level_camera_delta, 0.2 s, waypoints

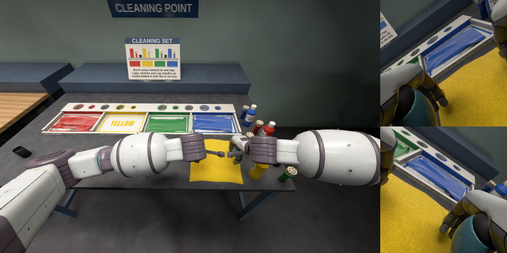R 218 585 368, 0 100 0, 4 0 100, 45, tips 21 25 153, 30 91 155, 5 90 155. L 35 584 375, 0 100 0, -4 0 -100, 44, tips 21 -26 153, 30 -91 155, 6 -91 154. Base. Head 0 46. Camera 635, 0 72 70, 100 0 0

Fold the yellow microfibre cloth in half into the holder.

R501520498500501500501t500500500i500500500m500500500 L501519500500500500501t500500500i500500500m500500500 B500500500 E500500
